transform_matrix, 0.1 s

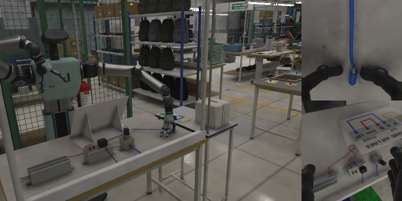R 288 -62 420, 0 35 -94, 0 94 35, 126, tips 0 -75 145, 23 74 147, 0 74 147, -23 74 147. L 498 665 0, 16 1 -99, -46 88 -7, 26, tips 0 22 127, 23 -103 129, 0 -21 131, -23 -102 129. Base. Camera 1862 -260 754, -84 47 -29, 49 87 -2
right matrix: -1.000 -0.002 -0.001 0.288 -0.002 0.938 0.346 -0.062 0.001 0.346 -0.938 0.420; gripper: 0.126; thumb: 0.000 -0.075 0.145; index: 0.023 0.074 0.147; middle: 0.000 0.074 0.147; ring: -0.023 0.074 0.147
left matrix: -0.871 -0.463 0.163 0.498 -0.467 0.884 0.011 0.665 -0.149 -0.067 -0.987 0.000; gripper: 0.026; thumb: 0.000 0.022 0.127; index: 0.023 -0.103 0.129; middle: 0.000 -0.021 0.131; ring: -0.023 -0.102 0.129
base: 0.000 0.000 0.000

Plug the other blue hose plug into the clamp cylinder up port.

right matrix: -1.000 -0.002 -0.002 0.288 -0.002 0.939 0.345 -0.061 0.001 0.345 -0.939 0.420
left matrix: -0.872 -0.461 0.164 0.498 -0.467 0.884 0.006 0.664 -0.148 -0.072 -0.986 -0.003; gripper: 0.021; thumb: 0.000 0.019 0.129; index: 0.023 -0.103 0.128; middle: 0.000 -0.016 0.131
